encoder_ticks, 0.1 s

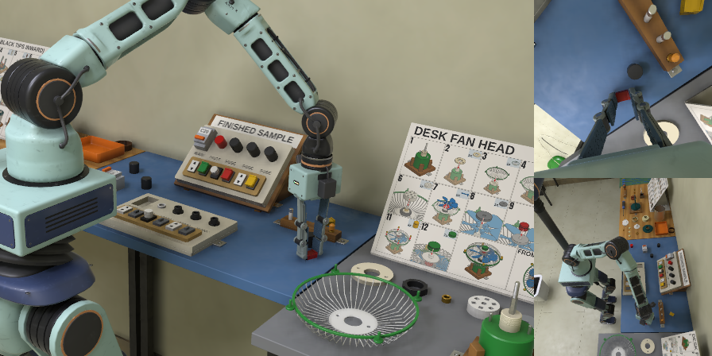R joints 14 57 -33 95 43 42 45, 445 -324 25, 0 0 -100, 92 -40 0, 27. Torso joints 402. Base. Camera -805 -987 704, 79 50 -35, 54 -84 5
2211,2695,1671,3125,2537,2525,2560,27,402,0,0,2048

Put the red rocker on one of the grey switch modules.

2207,2686,1666,3130,2533,2530,2562,0,402,0,0,2048
